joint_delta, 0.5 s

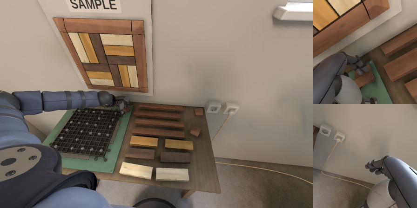R joints 102 95 -69 134 -91 86 -141, 381 -359 385, 0 0 -100, 100 0 0, 96, tips 15 -12 123, 21 106 124, 4 106 125, -13 107 122, -28 104 102. L joints 58 76 -88 102 39 -39 75, 513 417 52, 3 -13 -99, -95 -32 2, 57, tips 15 -11 125, 24 -83 126, 6 -84 126, -10 -40 66, -22 -39 59. Torso joints 763. Base. Head 24 47. Camera 124 34 654, 62 28 -73, 41 -91 0

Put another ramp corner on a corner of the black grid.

R500500500501500500500500 L509353526574412199742499t500500500i500500500m500501500r500500500l500500500 B500500500
